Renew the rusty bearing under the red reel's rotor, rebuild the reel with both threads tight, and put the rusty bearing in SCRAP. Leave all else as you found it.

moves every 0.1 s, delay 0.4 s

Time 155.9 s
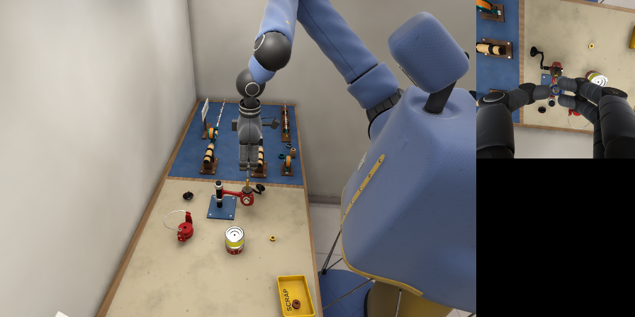C538 R512642431500600500498500400009t500482659i515512661m485514661e544529531

R501513499
R501516499
R501515499e493508501
R500513498e494507501
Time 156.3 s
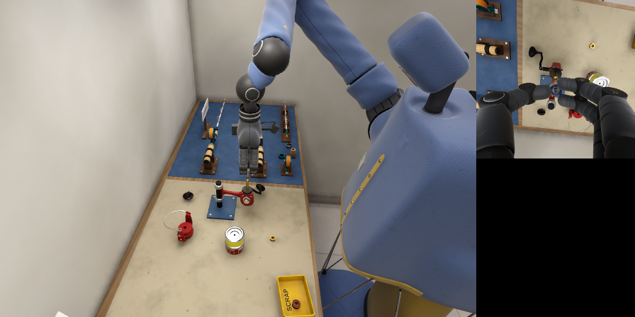C538 R511646431500600500498500400009t500482659i515512661m485514661e542531531

R501514498e492510501
R501517499e491512502
R500519499e490512501
R501519499e490513501
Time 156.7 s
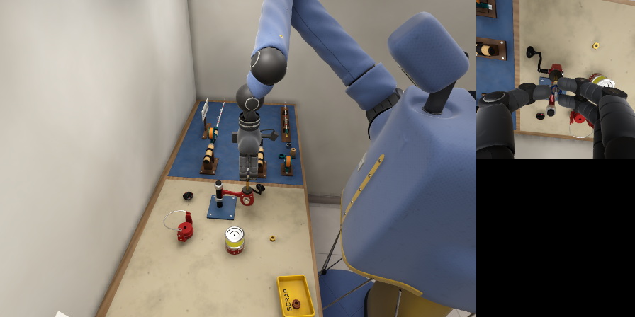C538 R511652431500600500498500400009t500482659i515512661m485514661e539534531

R501516499e492512502
R501513499e494510502
R501510499e495508502
R501508499e495507502
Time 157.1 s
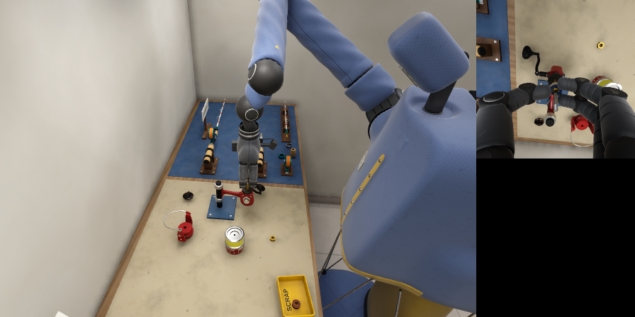C538 R511662430500600500498500400009t500482659i515512661m485514661e534539530

R501505499e497505502
hold
hold
Rt500502499i500499500m500497498
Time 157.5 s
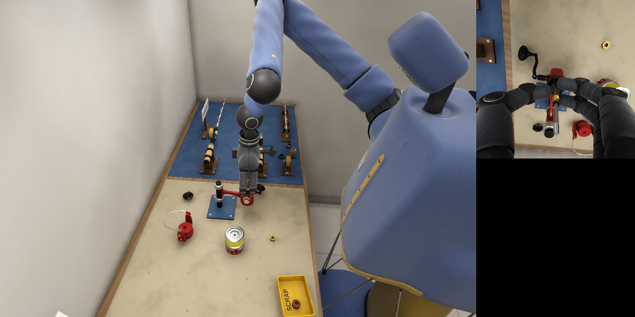C538 R512666431500600500498500400009t500482659i515512661m485514661e532542530

Rt500501500i500499500m500499500
Rt500499500i500501500m500501500
Rt500497500i500503500m500503500
Rt500495500i500505500m500504500
Rt500493500i500510500m500507500
Rt500497500
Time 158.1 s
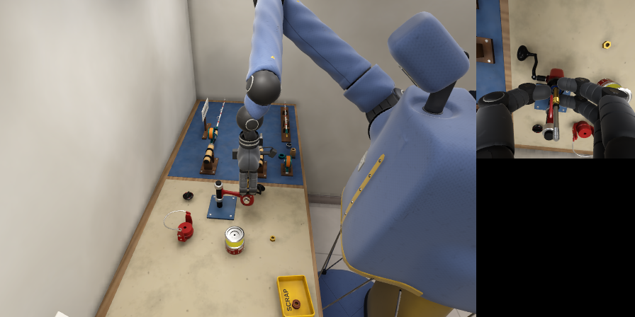C538 R512667431500600500498500400009t500482659i515512661m485515661e531542530

hold
hold
Ri500501499
R500496498m500500499
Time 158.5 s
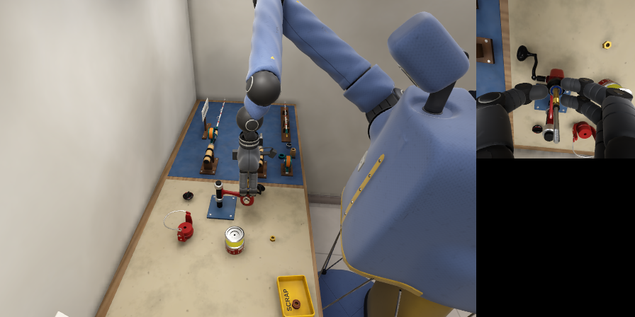C538 R512668431500600500498500400023t500475659i515521661m485521661e531542530

R500489498
R501480499
R501471499
R501461499e520480505
R500451499e526474504
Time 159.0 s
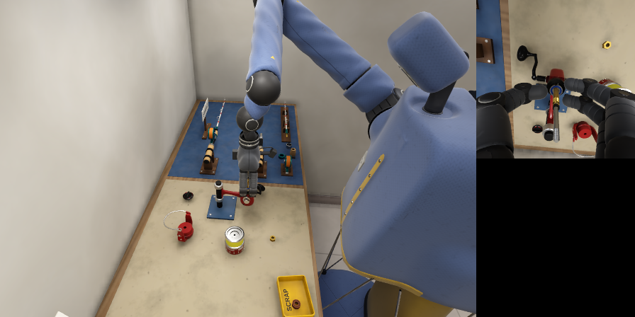C538 R511666430500600500498500400024t500476659i515523660m485522660e532541530

R495450495t500493500i500507500m500508500e522475499
R483459489500501499500t500486503i500516506m500516506e510482490
R469473482500502499500t500483512i500518516m500519516e496489480
R458488476501503500500t500475517i500524516m500525516
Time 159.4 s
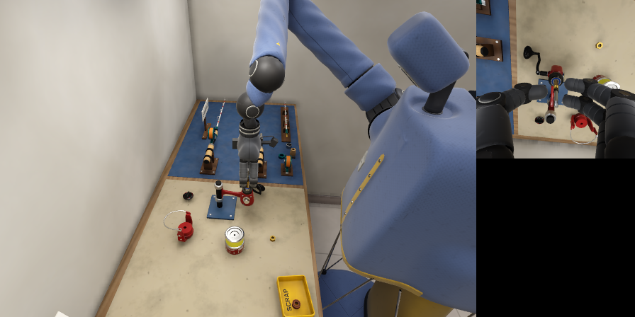C538 R512652431499600500498500400024t500476659i515523660m485522660e541532531

R452497473501503500500t500474513i500526510m500526510
R451500473500503500500t500479506i500520504m500519504
R452500474500503501500t500489501m500511501e478505466
R453500474500503502500i500504500e480504463
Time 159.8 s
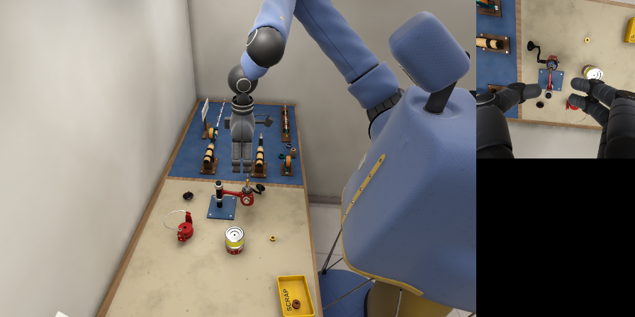C538 R504637427500600500497500400052t500463664i515537668m485537668e543526526

R454506474500504502500t500499499e478508463
R456517475500504502500
R463530480500503501500
R476542486500503501500
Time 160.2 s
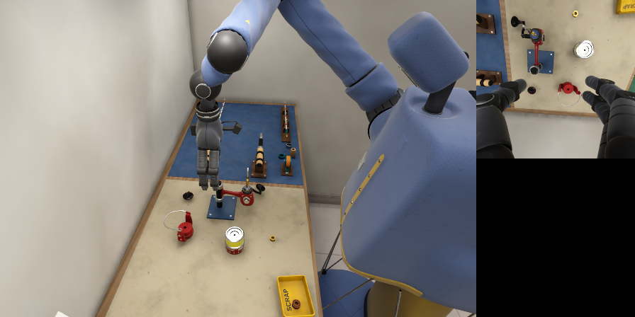C538 R483636415502600500492500400105t500435677i515563678m485563678e533527510

R489547493e478528494
R497541497500501502500e484524500
R501528498500501502500e489518503
R502513499e494510503
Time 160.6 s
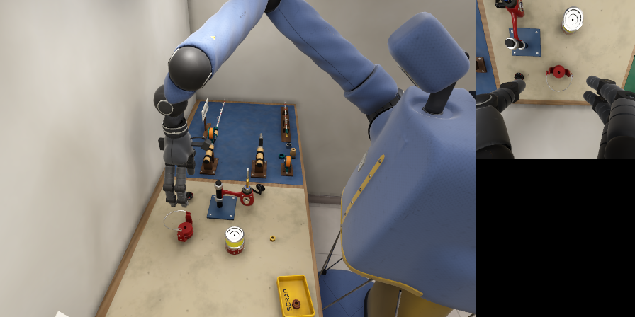C538 R463646405502600500486501401107t500434676i515564678m485564678e519537494

R501503499e498504502
hold
hold
R501510499500501500500t500503500i500499500m500499500
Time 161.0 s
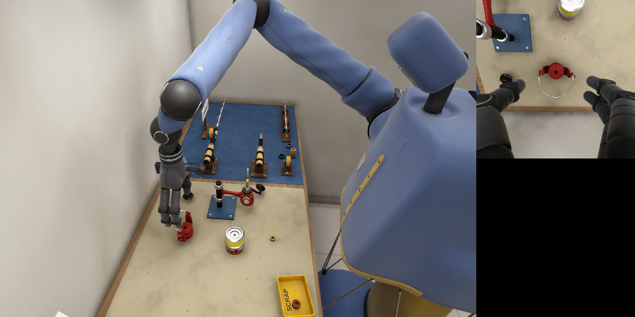C538 R461660403500600500484500401107t500434676i515564678m485564678e515543493

R501522499500503500500t500506500i500497500m500497500
R501527500t500502500i500499500m500499500
R501526500t500504500i500497500m500497500e491516501
R501524500t500498500i500499500m500499500e492514500
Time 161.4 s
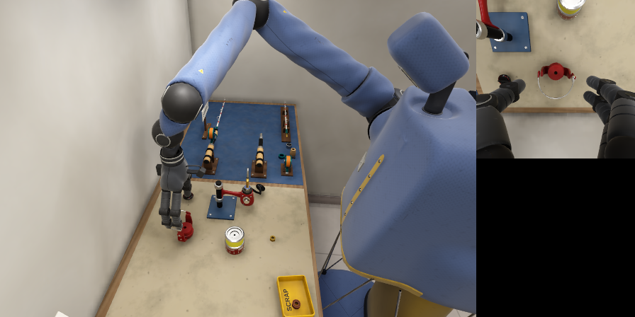C538 R461662403500600500484500401107t500434676i515564678m485564678e514545494

R501521500t500501500i500496500m500497500e492515500
R502518500t500499500i500499500m500499500e494513501
R501513499t500504500i500496500m500497500
R501506499t500499500i500499500m500499500
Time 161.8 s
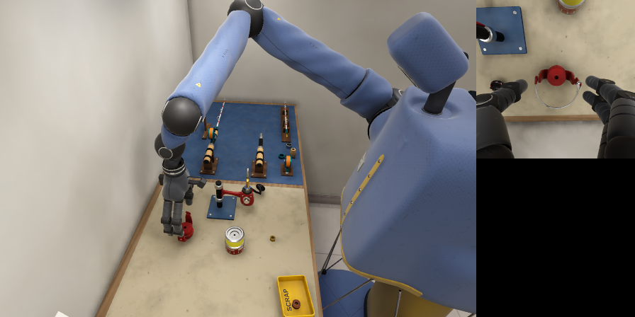C538 R461673404500600500482500402101t500438676i515562678m485563678e511550494

Rt500503500i500497500m500497500
Rt500501500i500499500
Rt500502500i500498500
Ri500497500m500497500
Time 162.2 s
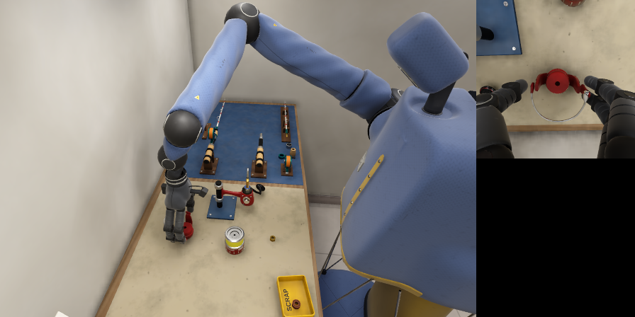C538 R461681404500600500482500402097t500440676i515559678m485560678e508555494

Rt500503500i500495500m500495500
Rt500504500i500495500
Ri500495500m500495500
Rt500503500i500495500m500495500
Rt500505500i500495500m500495500
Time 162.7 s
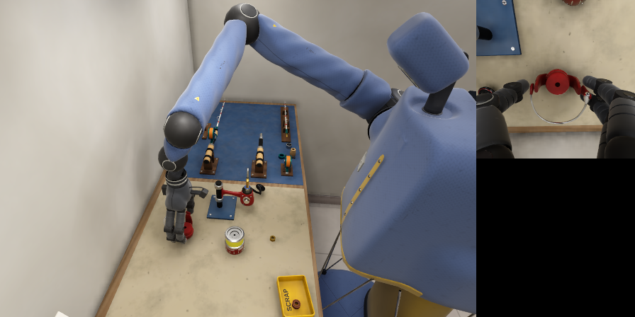C538 R461681404500600500482500402093t500441676i515556678m485557678e508555494

Rt500505500i500495500m500495500
Rt500499500i500501500m500495498
Rt500502500i500498500m500499500
Rt500506500i500496500m500498500
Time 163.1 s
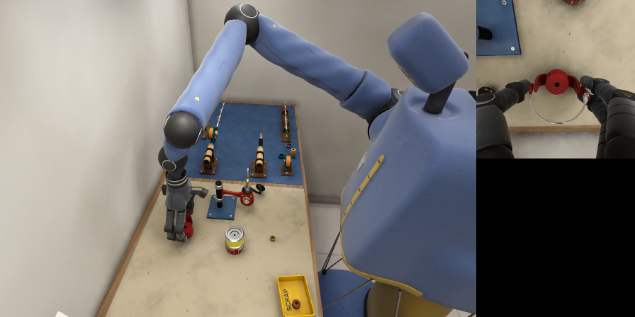C538 R461681404500600500482500402084t500445676i515551678m485551678e508555494

Rt500510499i500494499m500496500
Rm500495500
Ri500493500m500493500
Ri500493500
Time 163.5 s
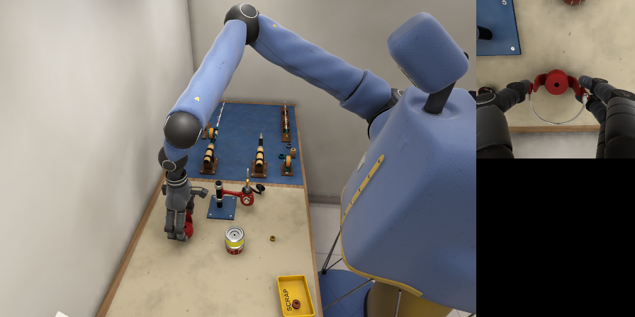C538 R461681404500600500482500402080t500446677i515550678m485549678e508555494

Rt500507500
hold
R500498499t500509499i500492499m500493499
R500494499t500511499m500492499
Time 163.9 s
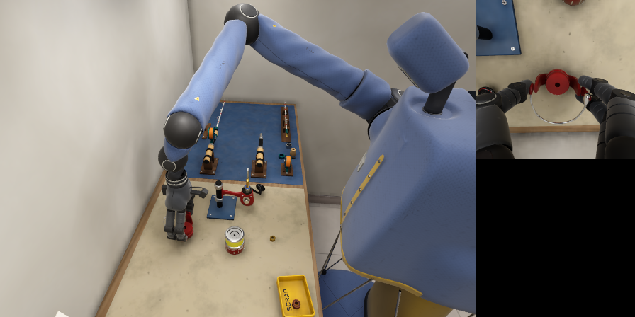C538 R461681404500600500482500402078t500449676i515549678m485549678e508555494

R501489498i500492499
R501482498
R501475499i500492499
R500465499e510481500
R500457499e513476499
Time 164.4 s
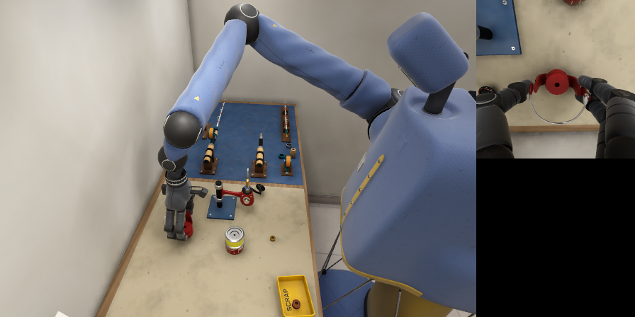C538 R461681404500600500482500402077t500448676i515548678m485548678e509555494

R501452499500499500500e515474498
R501450499e516474497
R501448500500499499500e517474497
R504449501500499499500
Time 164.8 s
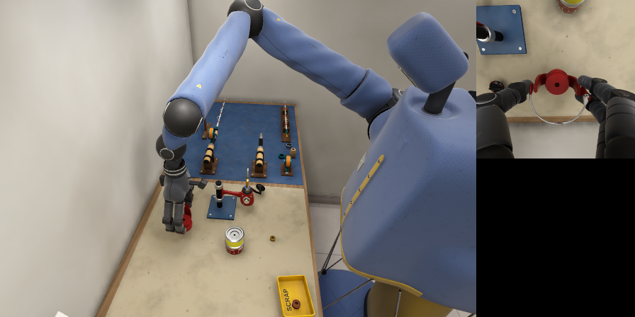C538 R461668404500600500482500402077t500448676i515548678m485548678e514545495

R513453505501498500500
R522458510e524474510
R532469516500499500500e533469515
R540481520500499499500e533474524
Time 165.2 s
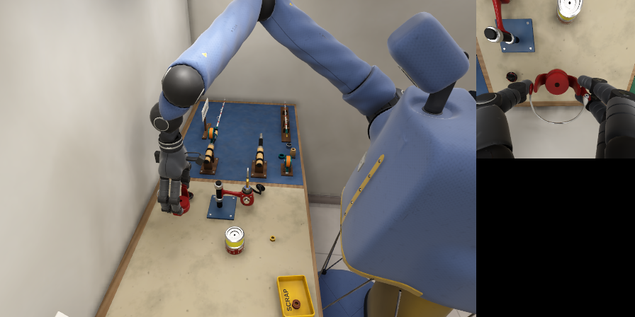C538 R461648404500600500483500401077t500448676i515548678m485548678e520536494

R545491522500498499500e525488531
R545499522e519497535
R545502523500499499500e519500535
R545502523501499499500e519500534
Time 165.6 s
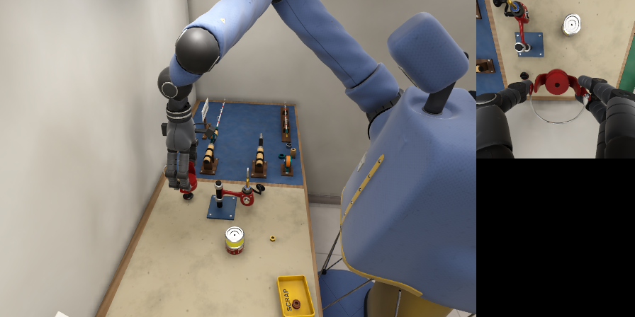C538 R470631409499600500485500401077t500448676i515548678m485548678e532523499

R545501522501499499500e520501533
R543501520500499499500e520502531
R536501517e517502527
R527501513e512502520
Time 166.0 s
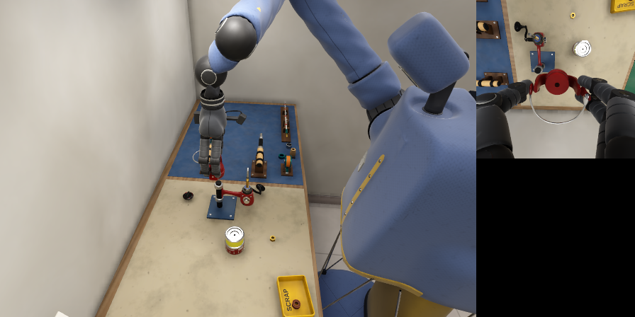C538 R492629421499600500488500401077t500448676i515548678m485548678e545519518

R515501506e506503511
hold
R501499498
hold
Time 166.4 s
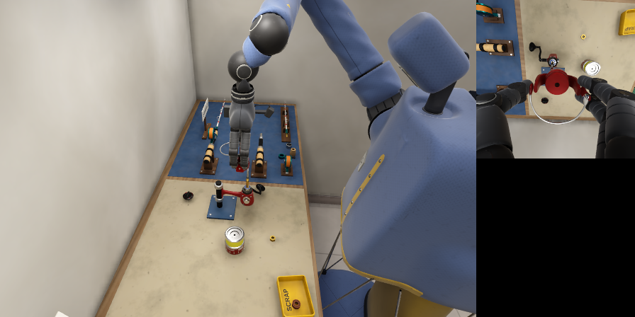C538 R509630430499600500489500401077t500448676i515548678m485548678e554519530

hold
hold
R500503499
R500507499
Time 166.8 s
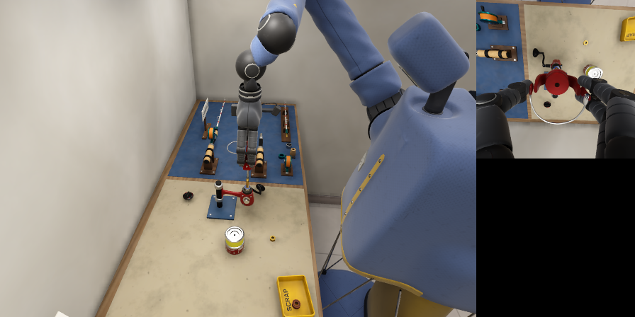C538 R511630431500600500489500401077t500448676i515548678m485548678e554519530

R501509499
R501509499500499500500
R501509499
R501509498
R501509498
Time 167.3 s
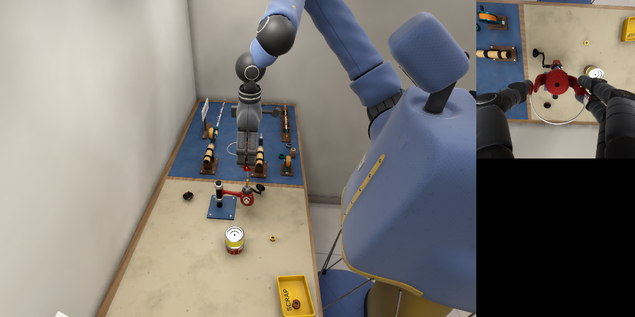C538 R511632431500600500489500401077t500448676i515548678m485548678e552521531

R501509499
R501509499
R501510499e496504500
R501511499
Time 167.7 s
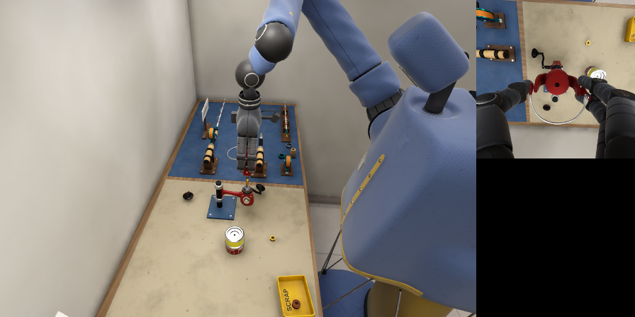C538 R511637431500600500490500401077t500448676i515548678m485548678e550523531

R501511498
R500512499
R500512499
R501511499
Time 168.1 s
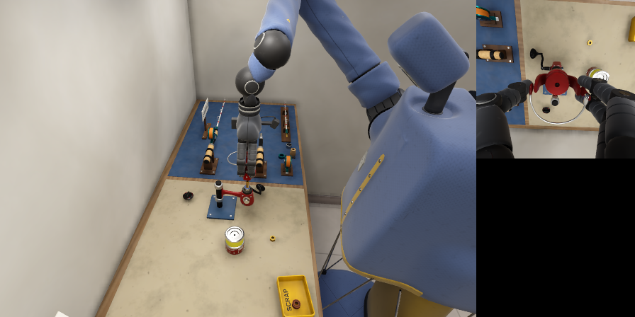C538 R511641431500600500490500401077t500448676i515548678m485548678e548525530

R501510498
R501509498
R501508499
R501507499
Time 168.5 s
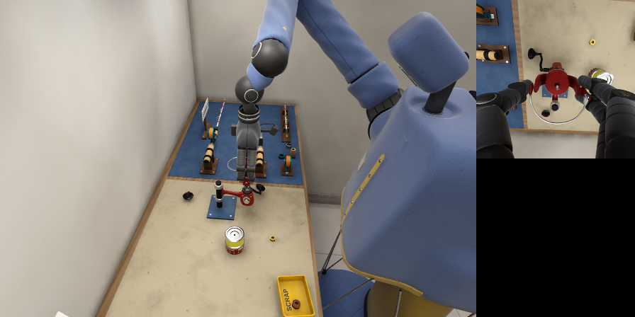C538 R511648431500600500490500401077t500448676i515548678m485548678e544528530

R501506499
R501505498
R501504498e498501499
R500504499
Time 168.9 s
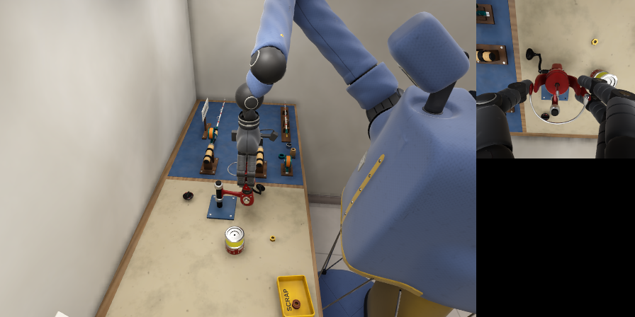C538 R511652431500600500490500401077t500448676i515548678m485548678e542530530

R500503499
hold
hold
R501499499
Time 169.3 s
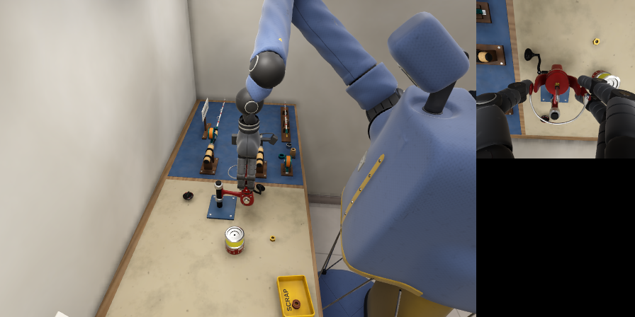C538 R511655431500600500490500401077t500448676i515548678m485548678e540531530

hold
R501499499t500508500i500494500m500494500
Rt500503500i500498500m500498500
Rt500499500i500501500m500501500
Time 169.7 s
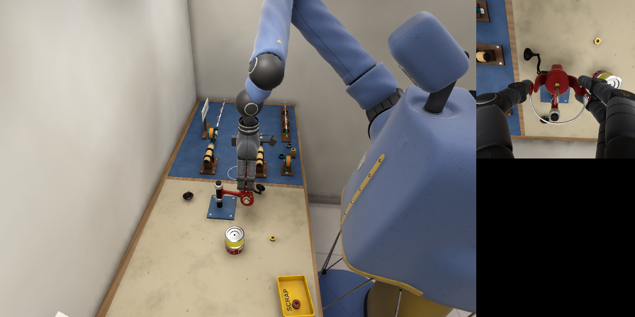C538 R511656431500600500490500401077t500448676i515548678m485548678e540532530

Rt500498500i500502500m500502500
Rt500497500i500503500m500503500
Rt500496500i500504500m500504500
Rt500493500i500509500m500510500
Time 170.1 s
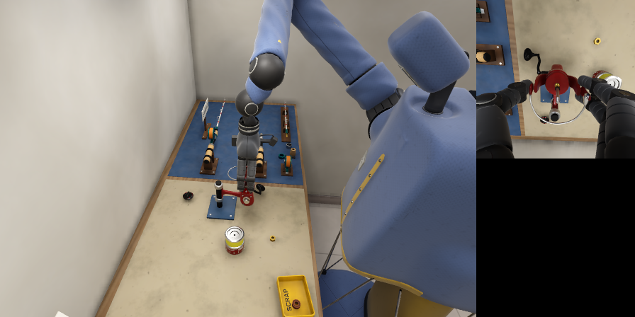C538 R511656431500600500490500401079t500447676i515549678m485549678e540532530

Rt500495500i500507500m500508500
Rm500505500
hold
R501498499
R501491499
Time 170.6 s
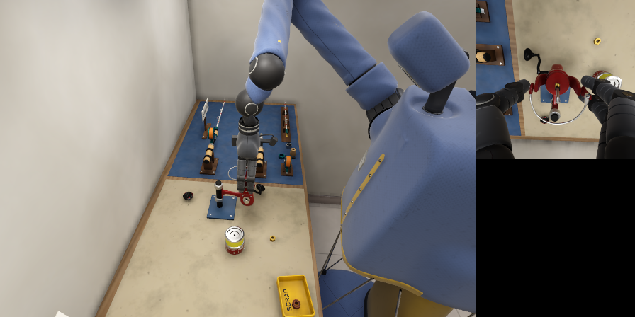C538 R511656431500600500490500401092t500441677i515556678m485556678e540532530

R501483499
R500471498
R501462496t500506500i500496500m500496500e520482500
R507459487500496500500t500513498i500488500m500488500e519478493
R515463476501489500500t500512498i500488499m500488499e513478485
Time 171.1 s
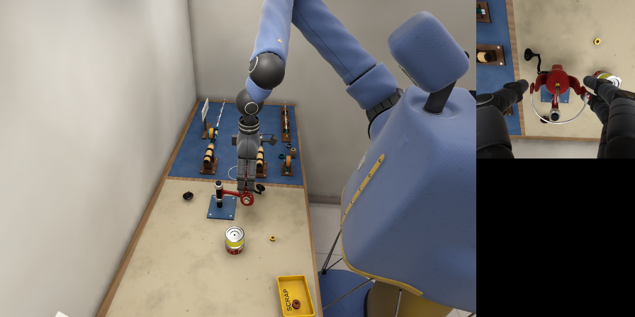C538 R511653431500600500490500401096t500440676i515558678m485558678e542530530

R523477462501477500500t500511493i500488493m500488493e501482474
R528494452500467499500t500511489i500488486m500488486e491487466
R529507450500460499500t500513485i500488484m500488484e485492462
R529517453500456499500t500510489i500489489m500489489e481497461
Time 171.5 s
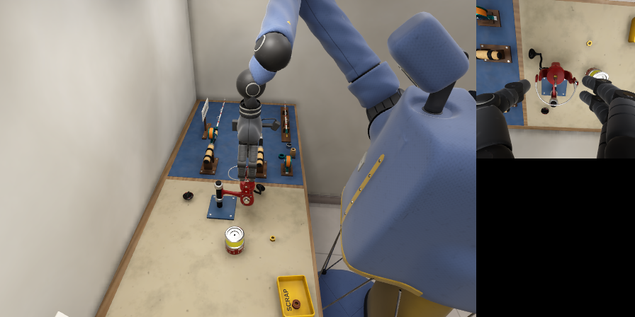C538 R513638428500600500494500400080t500449675i515551678m485551678e550520527

R524532463499454499500i500490495m500490495e475506465
R516545474499454499500t500502499i500494499m500494499e469515470
R509554486499457500500t500502500i500495500m500495500e467523477
R504558494498463500500t500503500i500495500m500495500e467528483
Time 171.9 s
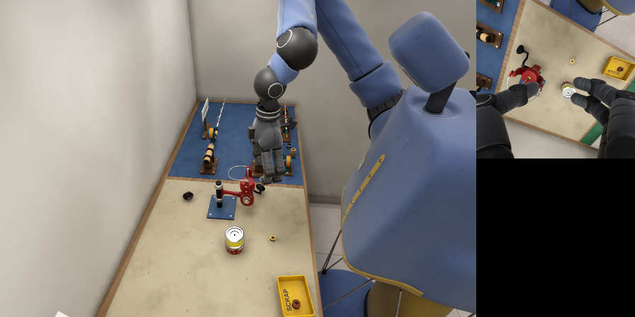C538 R525636408500600501545501411047t500465662i515534662m485534662e544515508

R502558498499474500500t500506500e466532486
R502556499499485500500t500503500i500500499m500500499e467534485
R501549499499493500500t500504499i500499499m500499499e472531487
R501537500t500499500i500500501m500500501
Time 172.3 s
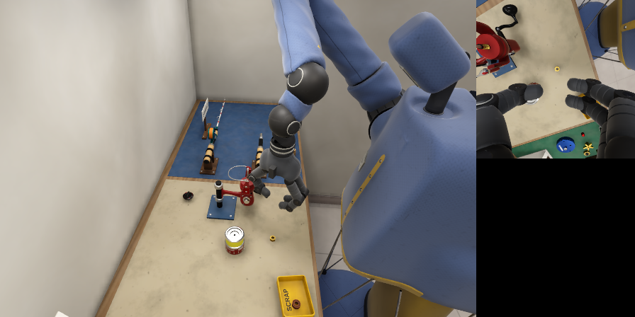C538 R531657399500600501591501458034t500469658i515526660m485526660e531523496

R502520499t500501499i500498500m500498500
R501505499t500502501i500499501m500499501
Rt500503500i500499500m500499500
Rt500501501
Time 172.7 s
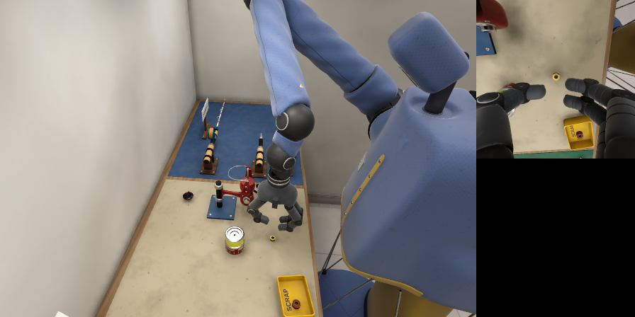C538 R531680399501600500597499478027t500474658i515524659m485524659e519536489

hold
hold
hold
hold
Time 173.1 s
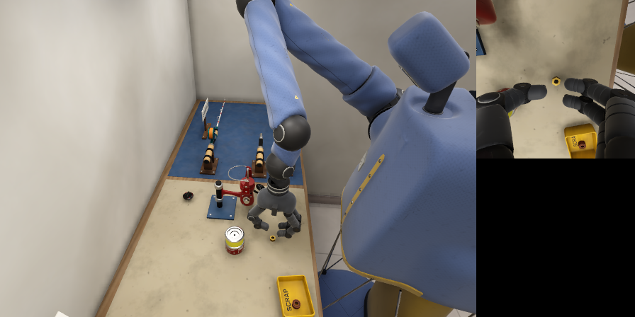C538 R531683399500600500597500477025t500475658i515523660m485523660e518537489

hold
R501508498
R501516498
R501518499
R501516500
R501512499
R501508499
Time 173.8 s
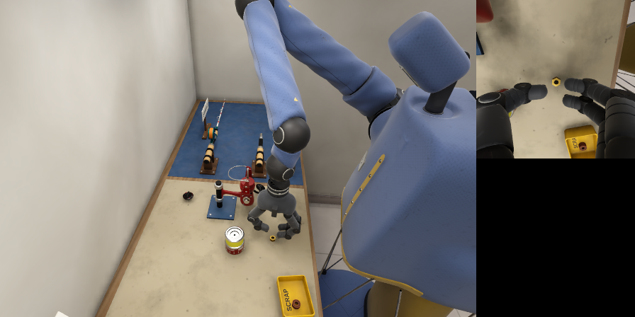C538 R531687398500600500597500477025t500475659i515523660m485523660e515540487

hold
hold
Rt500504500i500496500m500496500
R500500499t500505500i500495500m500495500
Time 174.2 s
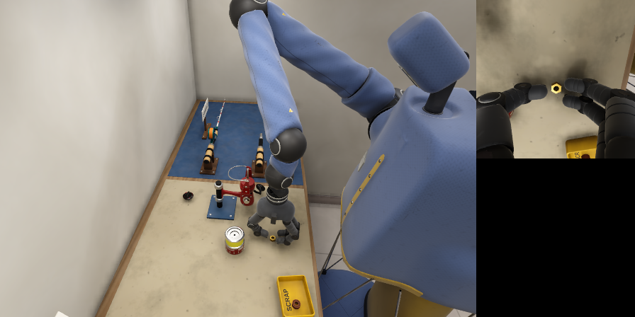C538 R531692398500600500597500477025t500475659i515523660m485523660e513544486

Ri500495500m500495500
Rt500504500i500495500m500495500
Rt500503500i500495500m500495500
Rt500503500i500495500m500495500
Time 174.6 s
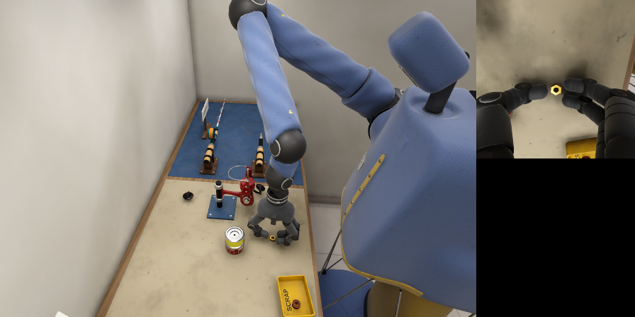C538 R531693399500600500597500477019t500478659i515520660m485520660e512545485

Rt500504500i500495500m500495500
Rt500504500i500495500m500495500
R501499499t500504500i500495500m500495500
Rt500500499i500499500m500499500
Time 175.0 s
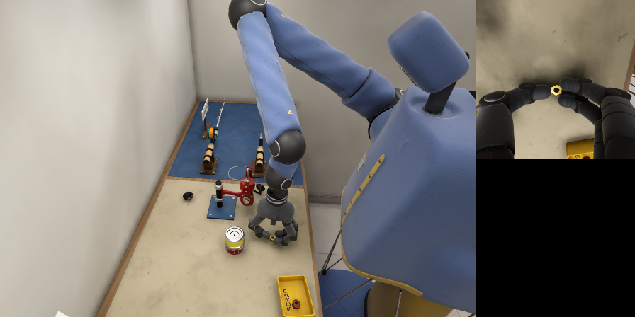C538 R531693399500600500597500477009t500482659i515514660m485514660e512545485

Rt500502498i500499498m500499498
Rt500504497i500497497m500497497
hold
Ri500496498m500496498
hold
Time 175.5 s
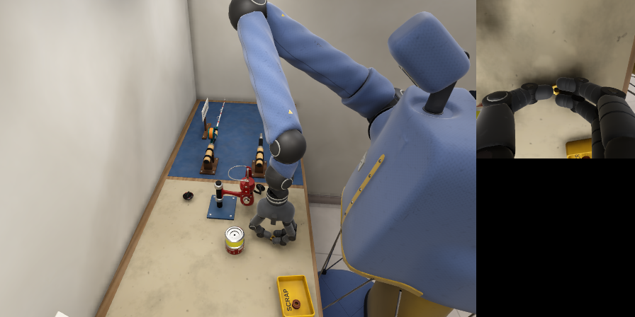C538 R531693399500600500597500477003t500485659i515510661m485510661e512545485

hold
R501492499e505493501
R500484499
R501472499500499500500
R501462499500498500500
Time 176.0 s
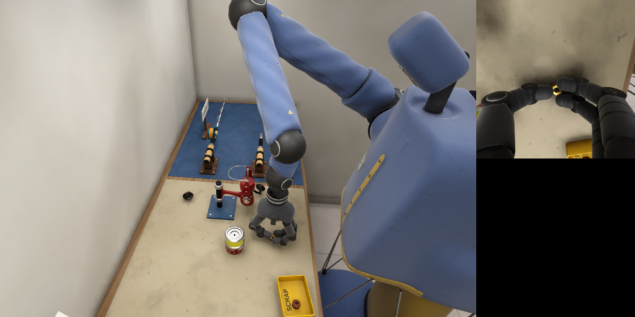C538 R531693399500600500597500477003t500485658i515511660m485511660e512545485

R500451499500497500500e528468516
R500444498501495500500e533464517
R500441498501493500500e534466518
R499441500500493500500e535469521
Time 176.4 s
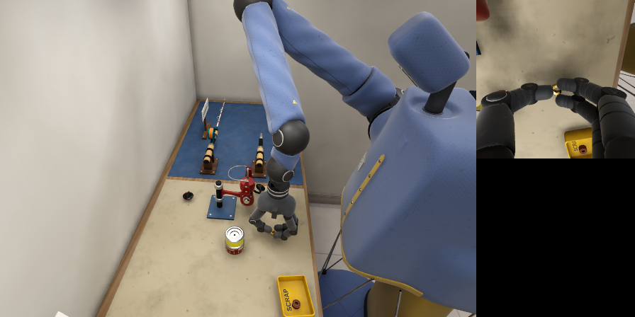C538 R531682399500600500598500479003t500485658i515511660m485511660e518536489

R496443505500492499500e535473525
R490449514500491499500e534479528
R481465528500492499500e528489535
R473483541501493500500e521500539
